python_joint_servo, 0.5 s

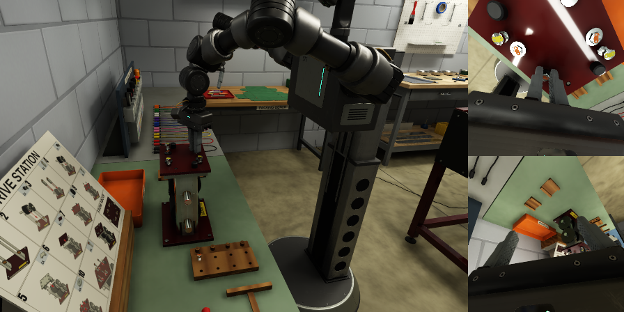R joints 119 70 -99 125 -70 19 95, 455 -333 1122, 25 40 -88, -85 53 0, 100. L joints 116 9 -127 90 -57 26 24, 569 126 1022, 0 0 -100, 57 -83 0, 12. Torso joints 764. Camera 667 950 1394, -24 -87 -43, -97 24 4
right.servo_j([2.081, 1.224, -1.727, 2.185, -1.225, 0.327, 1.652])
right.gripper.move(0.100)
left.servo_j([2.030, 0.161, -2.223, 1.562, -1.003, 0.458, 0.413])
left.gripper.move(0.012)
torso.move(0.764)

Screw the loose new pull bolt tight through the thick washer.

right.servo_j([2.082, 1.224, -1.726, 2.186, -1.226, 0.328, 1.653])
left.servo_j([2.019, 0.166, -2.202, 1.560, -1.026, 0.447, 0.448])
left.gripper.move(0.027)
